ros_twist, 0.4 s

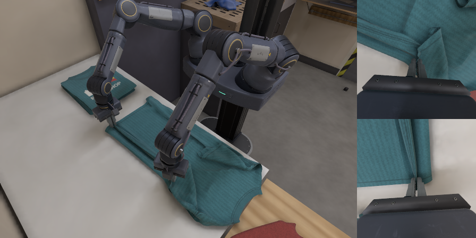R 607 -233 25, 1 0 -100, 100 -1 1, 5. L 611 153 31, -1 1 -100, -41 91 2, 4. Base. Camera 850 405 756, -48 -45 -75, -68 73 0

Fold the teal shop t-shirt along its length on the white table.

right_twist: {linear: {x: 0.015, y: -0.001, z: 0.052}, angular: {x: -0.01, y: 0.02, z: 0.02}}
right_gripper: {position: 0.007}
left_twist: {linear: {x: 0.005, y: 0.016, z: 0.088}, angular: {x: -0.02, y: 0.00, z: 0.13}}
left_gripper: {position: 0.006}
cmd_vel: {linear: {x: 0.000, y: 0.000}, angular: {z: 0.000}}
